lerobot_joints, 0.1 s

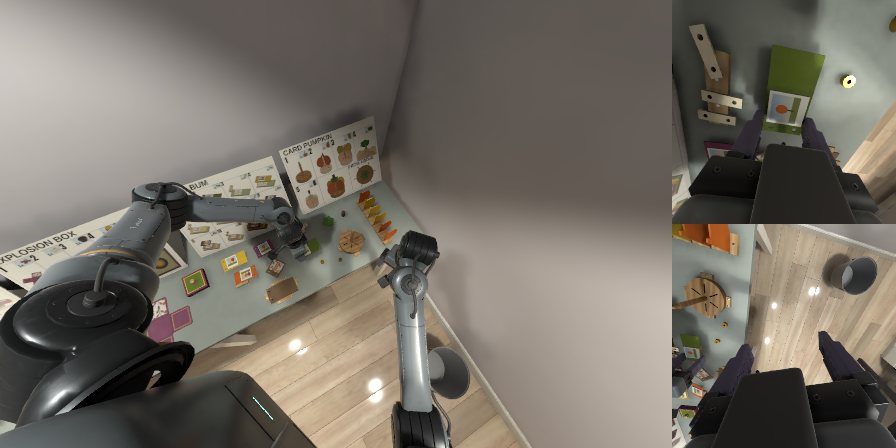R joints 19 -6 -37 90 20 -110 18, 463 5 226, 0 0 -100, 0 -100 0, 94. L joints 35 55 -76 89 -54 -27 89, 358 348 40, 0 0 -100, -36 -93 0, 55. Torso joints 771. Base. Camera 209 38 923, 35 27 -90, 62 -79 0
{"right_j1.pos": 19.4, "right_j2.pos": -6.4, "right_j3.pos": -36.7, "right_j4.pos": 89.5, "right_j5.pos": 19.5, "right_j6.pos": -110.0, "right_j7.pos": 18.3, "right_grip.pos": 100, "left_j1.pos": 35.0, "left_j2.pos": 55.0, "left_j3.pos": -75.6, "left_j4.pos": 88.6, "left_j5.pos": -54.5, "left_j6.pos": -27.1, "left_j7.pos": 89.3, "left_grip.pos": 59, "t1.pos": 770.9, "forward.pos": 0.0, "left.pos": 0.0, "turn_left.pos": 0.0}

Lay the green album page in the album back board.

{"right_j1.pos": 19.4, "right_j2.pos": -6.4, "right_j3.pos": -36.7, "right_j4.pos": 89.5, "right_j5.pos": 19.5, "right_j6.pos": -110.0, "right_j7.pos": 18.3, "right_grip.pos": 100, "left_j1.pos": 34.7, "left_j2.pos": 56.2, "left_j3.pos": -75.4, "left_j4.pos": 90.9, "left_j5.pos": -54.9, "left_j6.pos": -27.6, "left_j7.pos": 90.5, "left_grip.pos": 48, "t1.pos": 770.9, "forward.pos": -0.1, "left.pos": 0.2, "turn_left.pos": 0.0}
